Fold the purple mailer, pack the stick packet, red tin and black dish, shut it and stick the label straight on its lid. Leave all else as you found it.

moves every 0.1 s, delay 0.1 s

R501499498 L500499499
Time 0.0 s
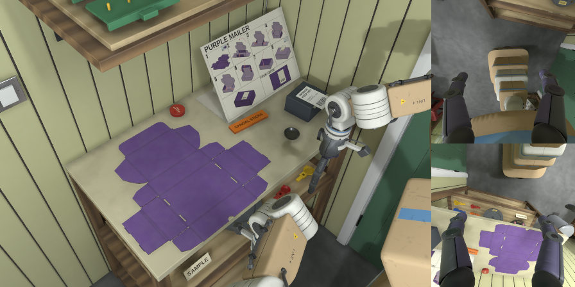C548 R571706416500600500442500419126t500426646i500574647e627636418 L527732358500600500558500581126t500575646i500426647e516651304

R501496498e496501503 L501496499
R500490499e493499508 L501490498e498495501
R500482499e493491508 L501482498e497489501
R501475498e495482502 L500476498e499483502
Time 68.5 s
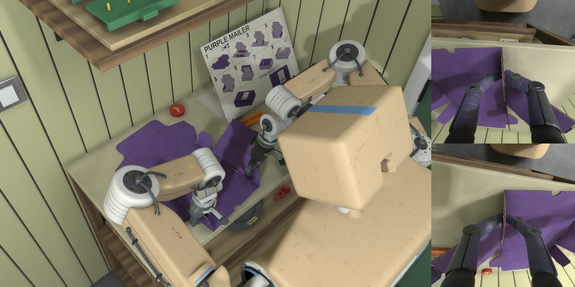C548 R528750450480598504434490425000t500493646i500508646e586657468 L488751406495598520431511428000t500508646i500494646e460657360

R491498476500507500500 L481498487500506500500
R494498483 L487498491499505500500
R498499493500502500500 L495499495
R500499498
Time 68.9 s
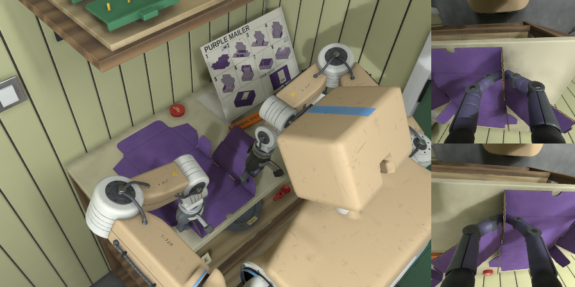C548 R525750442481598506428490431000t500493646i500508646e578657465 L481750401496598520426510434000t500508646i500494646e453656353

hold
hold
hold
hold
L501499500
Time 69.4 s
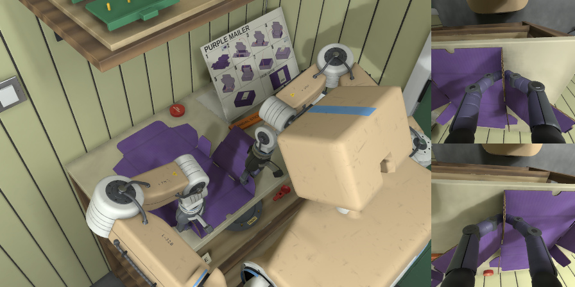C548 R525751442481598506428490431000t500493646i500508646e578657465 L482751401496598519426510434000t500508646i500494646e453656353

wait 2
Rt500507497i500489495 Lt500492497i500511495
Rt500503499i500495498 Lt500497499i500505498
Rt500499500i500501500 Lt500501500i500499500
Rt500498500i500503500 Lt500503500i500498500
Rt500496500i500504500 Lt500504500i500496500
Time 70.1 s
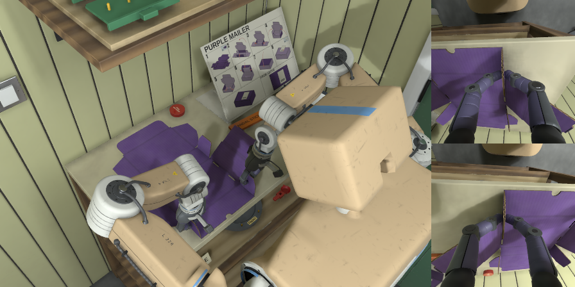C548 R525751442481598506428490431001t500492646i500509647e578657465 L482751402496598519426510434001t500510646i500492647e453656353

Rt500493500i500506500 Lt500513500i500486500
Rt500495500i500504500 Lt500523500i500476500
Lt500521500i500477500
hold
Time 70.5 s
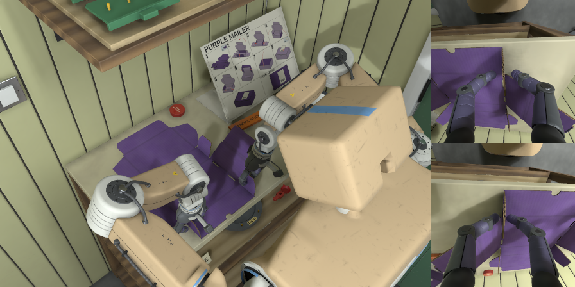C548 R525750442480598506428490431012t500485646i500514647e578657465 L482751402496598519426510434036t500528646i500475647e453656353

hold
hold
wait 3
L501498499
R503499496500499501500 L501488499
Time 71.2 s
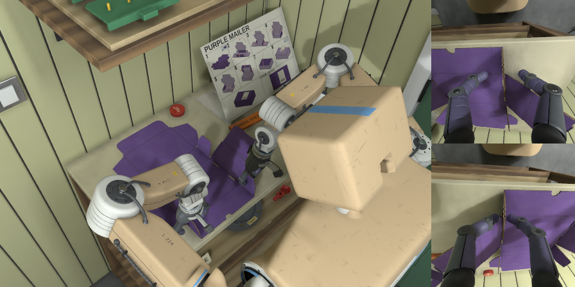C548 R525751442480598506428490431012t500485646i500514647e578657465 L482751402496598519426510434055t500536646i500465647e453656353

R507500492499499504500 L501474499
R510501488499499505500 L501469499
R512501486499500504500 L501472502
R511501486499500502500 L498482519499499502500
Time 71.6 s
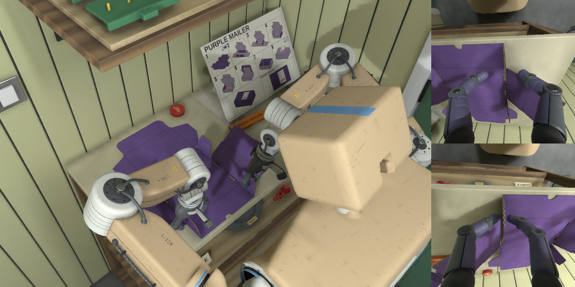C548 R527751439476597505429486431012t500485646i500514647e580658466 L482742402496598520426510434055t500536646i500465647e454650351

R511502486 L495493541497499505500e532496531
R510502488 L495500556496499507500
R510501490 L495502562496498508500
R508500492 L497505550498499507500e552515538
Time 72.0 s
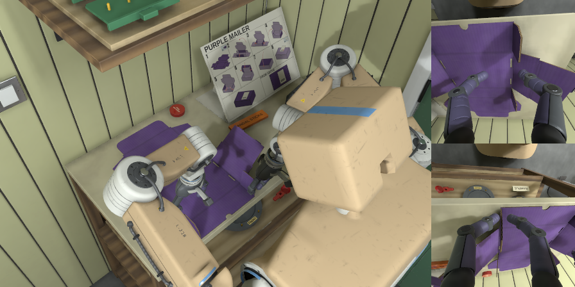C548 R531752434474597504430484431012t500485646i500514647e580659466 L480739417490598515426503433055t500536646i500465647e465648361

R505500494 L499511528500500505500e533515522
R502499495 L499521511e515519513
L499533502
L499530499
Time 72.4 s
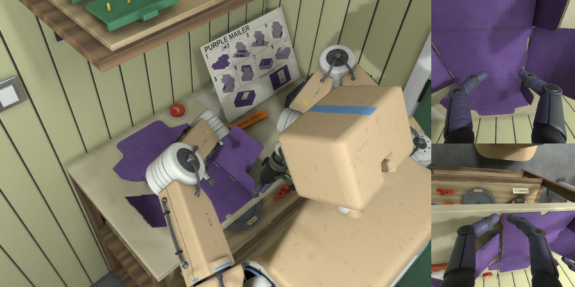C548 R534753431474597504430484431012t500485646i500514647e579659466 L479744431484598512427496432055t500536646i500465647e480655372

hold
L501502498
hold
hold
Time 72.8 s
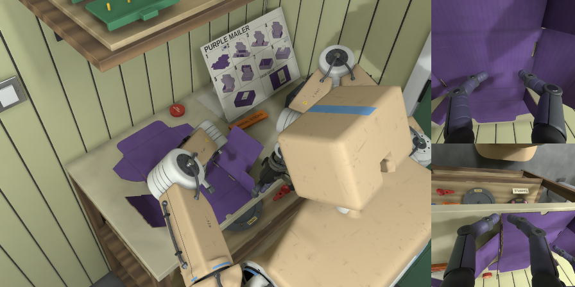C548 R534753431475597504430484431012t500485646i500514647e579659466 L478752431483598513427496432055t500536646i500465647e480660374

hold
hold
L499498498
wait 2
Rt500501500i500499500 L500500498
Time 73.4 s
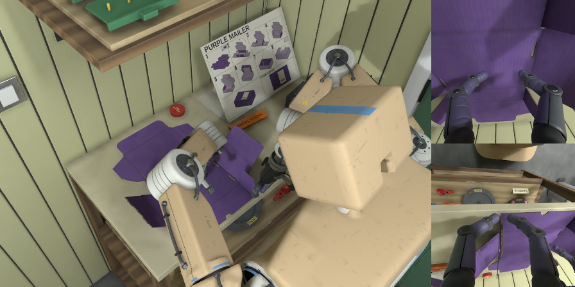C548 R534753431475597504430484431012t500485646i500514647e579659466 L478752431483598513427497432055t500536646i500465647e480660374

R500499499t500505500i500495500 L500503498
R499499499t500505500 L500507498
R499499500t500505500i500495500 L500510498e499515502
R499499500t500505500i500495500 L500512498e499518502
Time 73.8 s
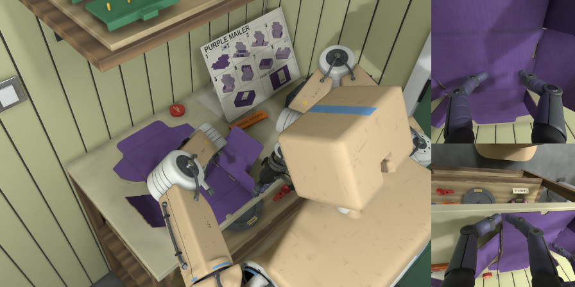C548 R533753432475597504430484431004t500490646i500510647e579660466 L478754431483598513427496432055t500536646i500465647e480661374

R499499500t500505500i500495500 L500512498
Rt500504498i500494497 L501510498
Rt500514493i500478489
R499499499t500510495i500485493 Li500498501
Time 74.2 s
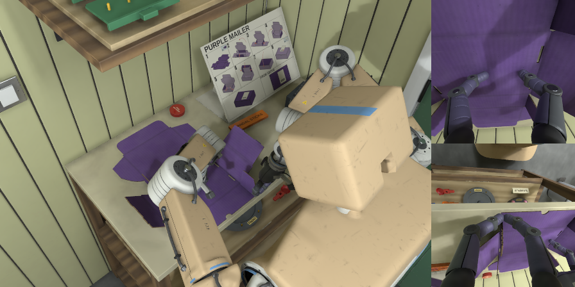C548 R533753432474597504430484431000t500494646i500507646e580660466 L478758432484598514427497432054t500536646i500466645e479666374

Rt500503499i500495498
Rt500502499i500496498 Li500497502
R500498499i500496498 L499504497
R497498502 L499506497i500496503
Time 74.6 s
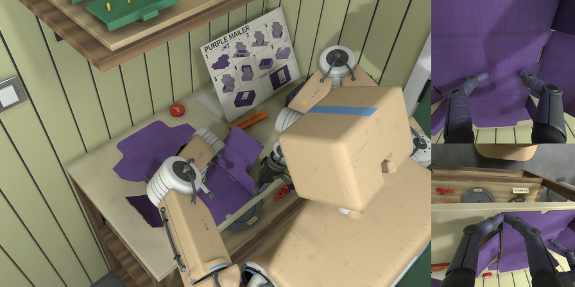C548 R533753432475597504430484431000t500494646i500507646e580660466 L478758432484598514427498432053t500536646i500466645e478666374

R494498506 L499507497
R492496508e502496500 Li500495503
R491492508500500499500 L499508496
R489486508499500498500t500501499i500497499 Li500494504
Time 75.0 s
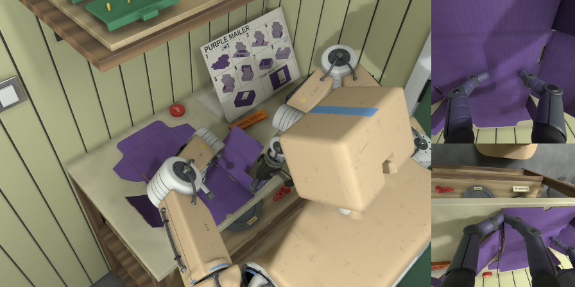C548 R531752435475597504430484431000t500495645i500506646e580659466 L478758432484598515427498432053t500536646i500467645e478666374

R487482510498500497500t500512493i500481489 Li500493504
R486481512498500497500t500524485i500465475
R485483513498500497500t500530479i500459465 L500508496
R484488513498501498500t500529480i500460467 Li500492504
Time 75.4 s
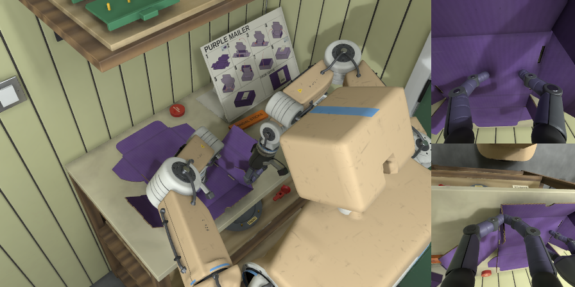C548 R526745439479598500429485431000t500496644i500504645e581655466 L478758432485598515427499432053t500536646i500467646e478666374

R484491514498501498500i500459466 Li500491504
R483493516498500497500
R483496516498500497500t500530480i500458466 Li500490503
R484499516498500498500 Li500489503
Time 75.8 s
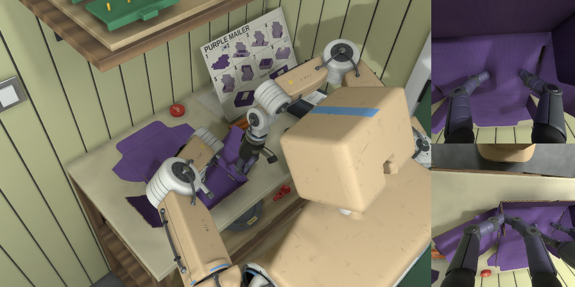C548 R520742445484599497428486432000t500496644i500505645e579654464 L478758432485598515427499432053t500536646i500467646e478666374

R485502516498500498500i500457465
R486504514499500498500t500529480i500458466 Li500488503
R488504512499500499500t500526484i500462472
R493496507499500499500t500522487i500466477
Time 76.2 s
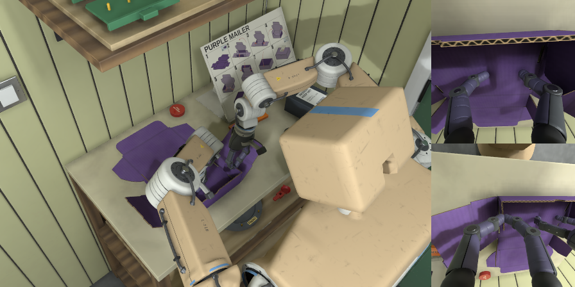C548 R514743451487599494428486432000t500496644i500505646e574655462 L478758432485598515427499432053t500536646i500466646e477666374

R497487503500500500500t500519490i500471482 Li500487503
R494477505504500503500t500515492i500476486
R487472513507501506500t500514493i500478488e502481494
R475475525511500510500t500515492i500477487 Li500486503
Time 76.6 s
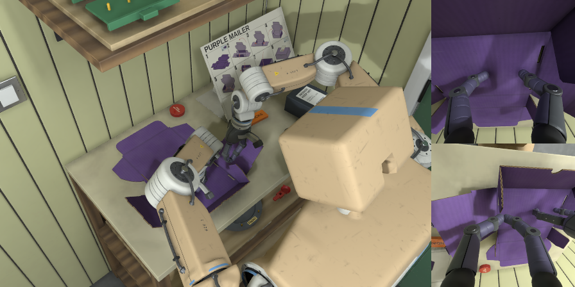C548 R511737454484599496428486432000t500495645i500506646e574653461 L478758432485598515427499432054t500536646i500466646e477666373

R468481532514500512500t500516492i500476486
R476489524510500509500t500517491i500475485 Li500486502
Ri500473484 Li500485502
Rt500518490i500472483
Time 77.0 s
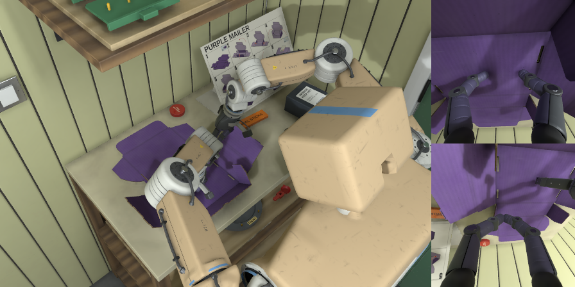C548 R500730465472595510430487430000t500495645i500506646e572649458 L478758432485598515427499432054t500536646i500465646e477666373

R501499499t500519489i500471482
Rt500513493i500479489 Li500485503
Rt500506497i500489495
Rt500500499i500497498 Li500485503
R501500500i500497498
Ri500497498
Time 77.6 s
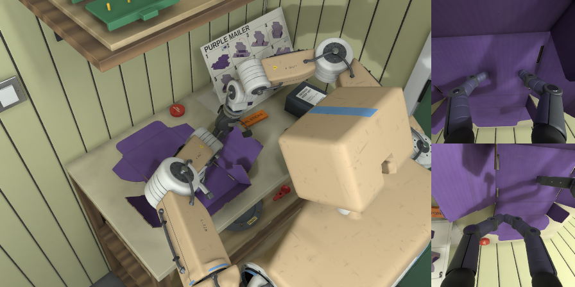C548 R500730465472595510430487430000t500494645i500506647e573649459 L478758432485598515427499432055t500536646i500465646e477666373

Li500484503
hold
hold
R497500507503500503500t500500499i500499499
R493502515505500506500t500492500i500507500
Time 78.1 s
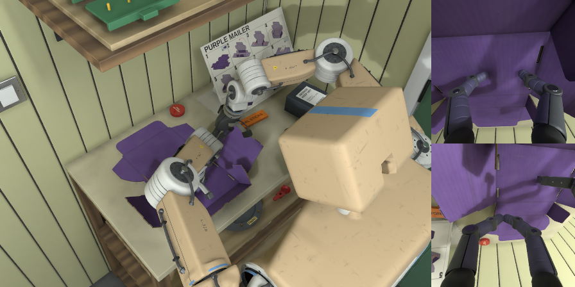C548 R500730465471595511430487430000t500493645i500507646e573649459 L478758432485598515427499432055t500536646i500465646e477666373

R490503522506499508500t500484501i500515501 Li500484503
R487504527508499509500t500484501i500517501
R485505529509499510500i500511501 Li500483503
R486506527508499510500i500505500
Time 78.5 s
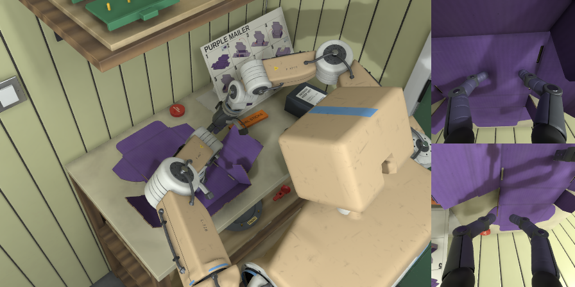C548 R495732476460590519432486428027t500477646i500521647e574652461 L478758432485598515427499432055t500536646i500465646e477666373

R488507524507499509500t500499500
R489510519506499507500t500501500
R491516512e495513500
R492523505i500499500
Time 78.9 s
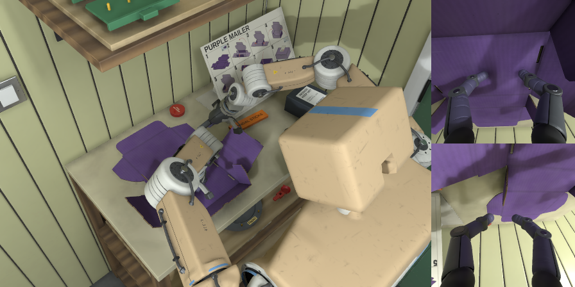C548 R489736485451583526435485426031t500476646i500524647e575658463 L478758432485598515427499432055t500536646i500465646e477666373

R493528500t500501500 Li500482503
R494527498
R495524497500500501500
R497519497
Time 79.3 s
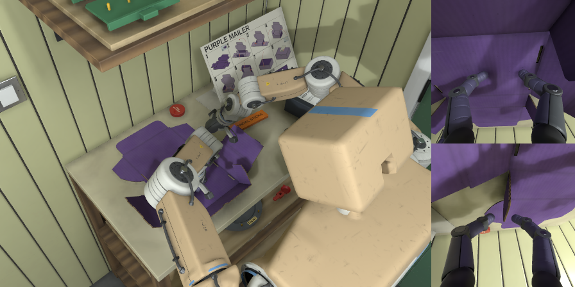C548 R486748486451583526435485425029t500477646i500523647e571665462 L478758432485598515427499432055t500536646i500465647e477666373

R499510498
Li500482502
R500499499
Li500481502
Rt500504500i500495500
hold
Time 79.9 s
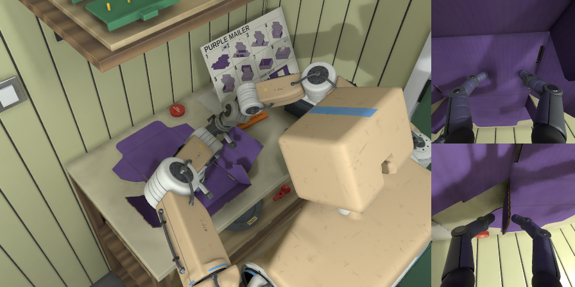C548 R485752485450583526435485425029t500477646i500523647e570669462 L478758431485598515427499432055t500536646i500465647e477666373

Rt500504500i500495500
Rt500504500i500495500
Rt500504500i500495500
Rt500504500i500495500
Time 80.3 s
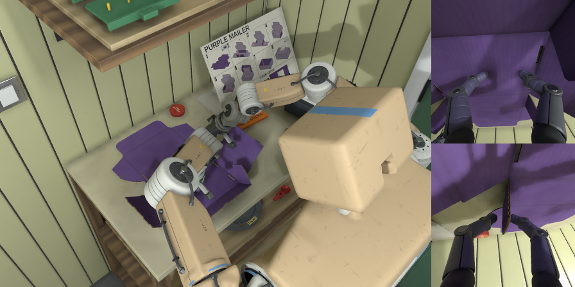C548 R485752485450583526435485425018t500482646i500517647e570669462 L478758431485598515427499432055t500536646i500464647e477666373

Rt500504500i500494500
Rt500504500i500494500
Rt500504500i500494499
Rt500504500i500494499
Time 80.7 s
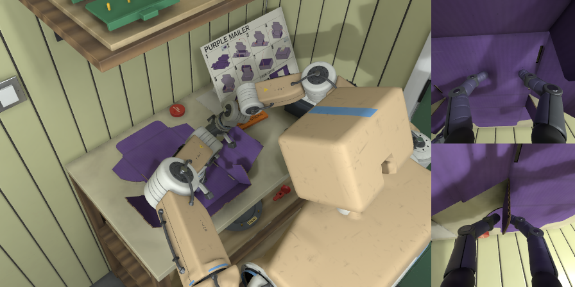C548 R485752485450583526435485425006t500487646i500510647e570669462 L478758431485598515427499432055t500536646i500464647e477666373

Rt500504500i500495500 Li500481501
Rt500501500i500499500
Rt500503498i500494497
Rt500507496i500489494 Li500481502
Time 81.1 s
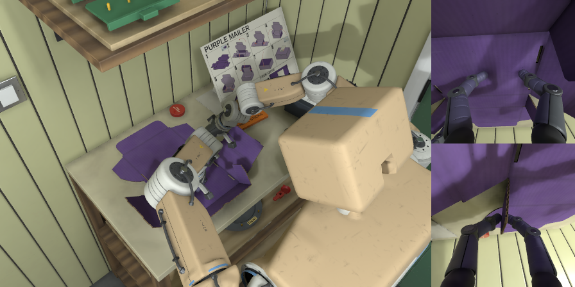C548 R485752485450583526435485425001t500490646i500507647e570669462 L478758431485598515427499432056t500536646i500464646e477666373

R501498499t500509496i500486493
R504492494500500499500
R507487489500501498500t500509496
R510485486499501497500
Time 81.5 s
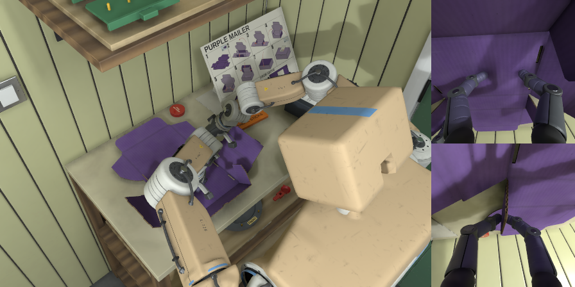C548 R486750484451583526435485426000t500491645i500506646e570668462 L478758431485598515427499432056t500536646i500464646e477666373

R511487484498501496500
R511488482497501495500
R511490481496501494500e496487495 Li500485503
R512494481494500493500 Li500487503
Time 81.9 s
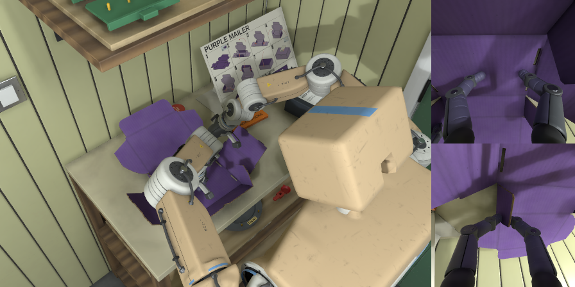C548 R490746478456586525433487427000t500491646i500506646e571663462 L478758432485598515426499432060t500536646i500459646e477666373

R513497481492500492500 Li500488503
R513501481491500491500 Li500489503
R513505483491499491500 Li500490502
R512508485491499492500 Li500491502
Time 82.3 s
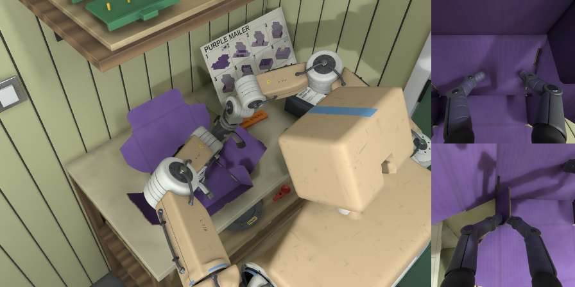C548 R496745471466592517431487429000t500491645i500506646e570659461 L478758432485598515426500432060t500536646i500460647e477666373

R510509488492500493500 Li500492502
R506507492495500495500
R503505496 Li500493502
Rt500506498i500485493 Li500494502
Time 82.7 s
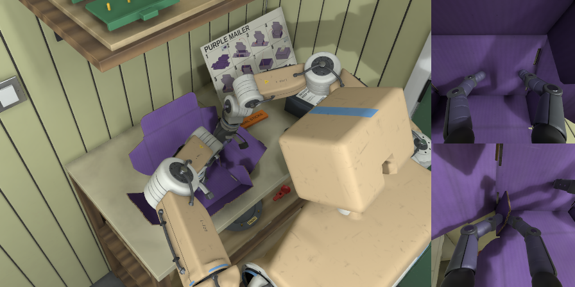C548 R499747468473596509430487430000t500492644i500507646e569660460 L478758432486598516426500432060t500536646i500460647e477666373

Li500495502
R502503498499500499500t500508497i500482491 Li500496502
R505505497498501498500t500512495i500477487 Li500496502
R508507495497502497500t500513494 Li500497502
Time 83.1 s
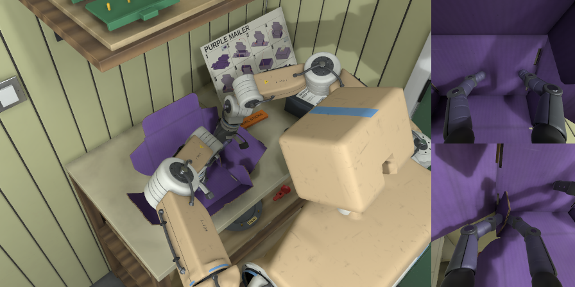C548 R499747467473596508430487430000t500492645i500506646e569660460 L478758432486598516426500432059t500536646i500461647e477666373

R510508494496503497500i500476486 Li500498502
R510508494496503497500
R507506495497502497500 Li500499502
hold
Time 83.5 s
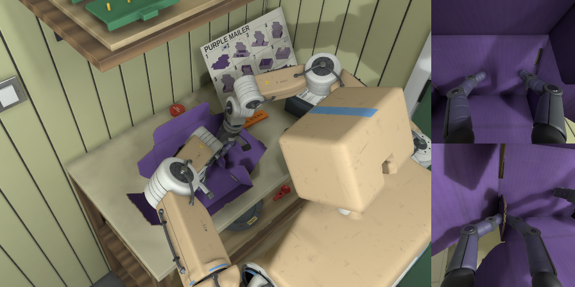C548 R503749466477597505426486434000t500492644i500506646e570661460 L479758432486598516426500432058t500536646i500461647e477666373

Lt500497499i500504500
Lt500493499i500510499
L499508496t500490498i500516498
R503504498 L500505497497501502500i500515499
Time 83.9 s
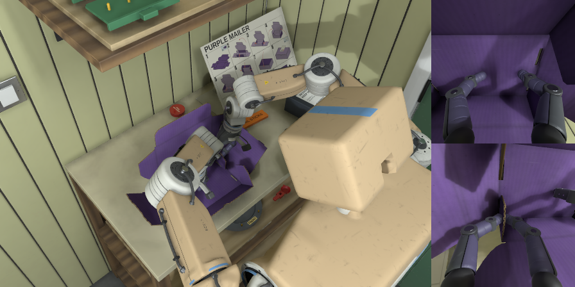C548 R503749466478597505426486434000t500492644i500506646e569661460 L479758432485598515426499432055t500534645i500462645e477666374

R502506498 L500502498498502502500t500496500i500513500
R502507497 L500496498498503502500t500509502i500500502
L500487498i500496502
L500481498500500501500
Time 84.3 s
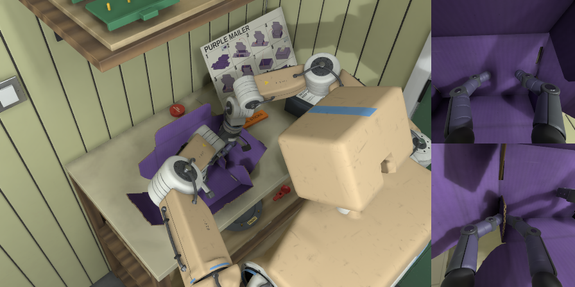C548 R503750466478597505426486434000t500493644i500506646e569661460 L479757432485598514424498435048t500532646i500468646e479666374

L500487497t500502500
hold
hold
R500499499500500500500
hold
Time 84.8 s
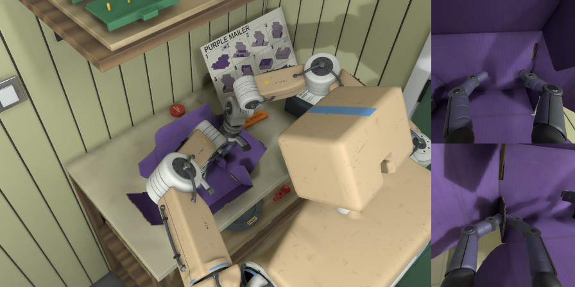C548 R503750466478597505426486434000t500493644i500506646e570661460 L479753432484598514425497434055t500536646i500464647e479663374

hold
R502501498
hold
hold
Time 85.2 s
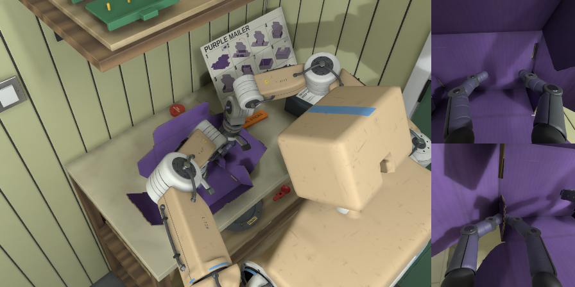C548 R503749466477597505426486434000t500492645i500506646e570661460 L479753432484598514425497434055t500536646i500464647e479663374

R504507497 L502504499
R505511496499500499500 L503505500
R505510497 L501490498501499500500
L497470494502495499500
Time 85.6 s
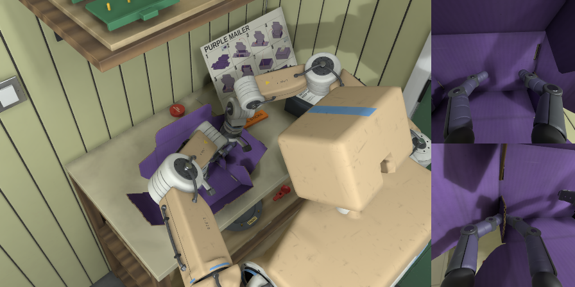C548 R503750466477597505426486434000t500493644i500506646e570662461 L480754432484598514425497434056t500536646i500464647e479664374

Ri500478488 L488455484508481496500
L481449474514467492500
L478459472516461487500e448483457
L478474475514461483500e454494457
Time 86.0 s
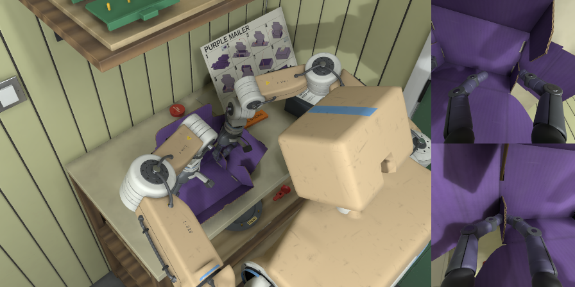C548 R504750465477597504426486434000t500493644i500506645e570662461 L474736426485596524450514414056t500536646i500464647e467654365

R502507498 L481492482508467477500e460511462
L483504488503473469500
L483509492501476464500
L484510492500478463500
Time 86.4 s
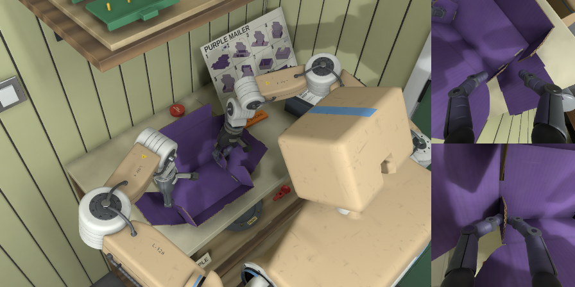C548 R504750465477597504426486434000t500493644i500506645e570662461 L467734419508595531503531405056t500536646i500464647e449657348

L484510491501477462500
L484511490502475462500
L485510490502476465500
L487508491502479471500
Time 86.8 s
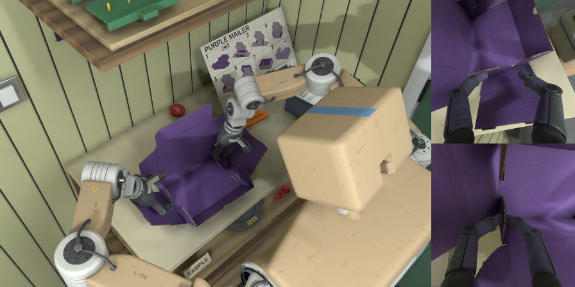C548 R504750465478597505426486434000t500493644i500506645e570662461 L461738416544579542550518415056t500536646i500464647e439672334

L493505494501488483500
hold
L502499500500499499500
hold
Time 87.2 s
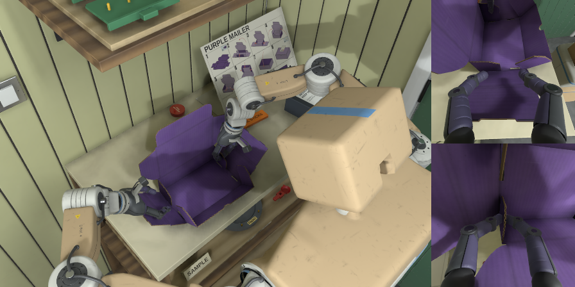C548 R503750465478597505426486434000t500493644i500506645e570662461 L458740414553568551564507424056t500536646i500464647e437682326

hold
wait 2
L503499500
L504499501
hold
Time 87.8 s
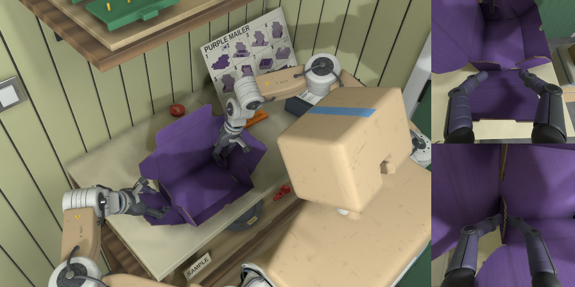C548 R503750465478597505426486434000t500493644i500506645e570662461 L458740414552568551565507424056t500536646i500464647e437682325

hold
hold
Lt500501500i500499500
Lt500514501i500486501
Lt500536498i500464498
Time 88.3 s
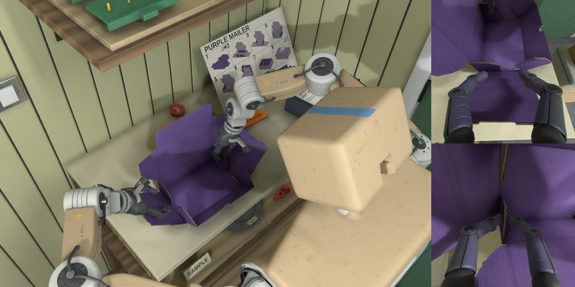C548 R503750465478597505426486434000t500493644i500506645e570662461 L459740415552568551565507424058t500537646i500463647e437682326

Lt500551488i500445487
Lt500546481i500449481
Lt500529483i500468483
hold
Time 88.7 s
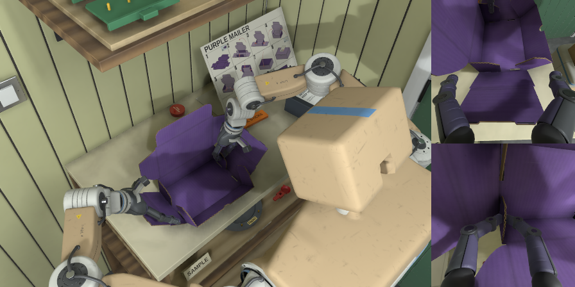C548 R503750465478597505426486434000t500493644i500506645e570662461 L459740415552568551565507424126t500592634i500406635e437682326

hold
Lt500505495
Lt500501498
L503503501501500500500
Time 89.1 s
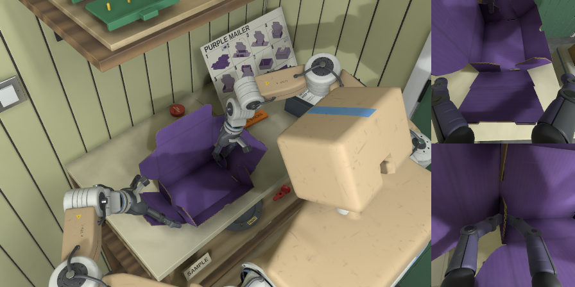C548 R503750465478597505426486434000t500493644i500506645e570662461 L459740415552568551565507424126t500602627i500398629e437682326

L506513505503501499500
L510523509505501499500
L511526511505500499500
L512524510504500499500
